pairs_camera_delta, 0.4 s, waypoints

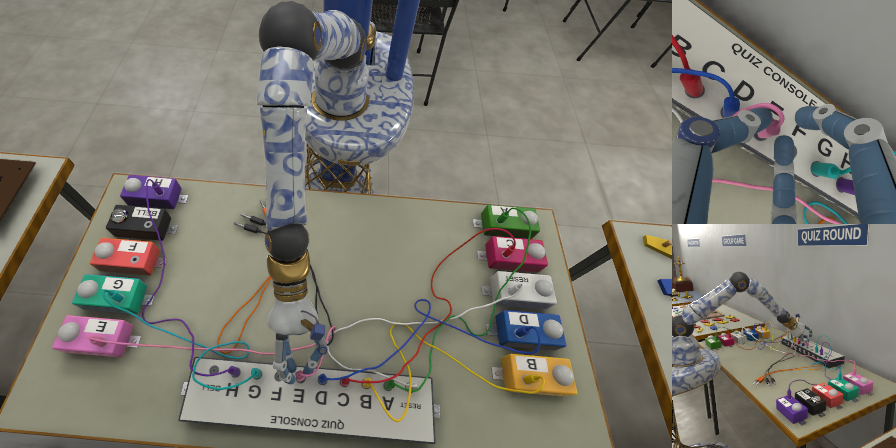R -74 273 677, 4 98 20, -100 5 -6, 22, tips 0 -20 147, 17 10 147, -15 9 146. Base. Camera 844, 3 -49 -87

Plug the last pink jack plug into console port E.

position x=+3 y=+2 z=-1 rotation rx=+0.3 ry=+0.0 rz=-0.1 grip=-13 thumb thumb_x=+0 thumb_y=+7 thumb_z=+0 index index_x=-6 index_y=-4 index_z=+0 middle middle_x=+6 middle_y=-4 middle_z=+0
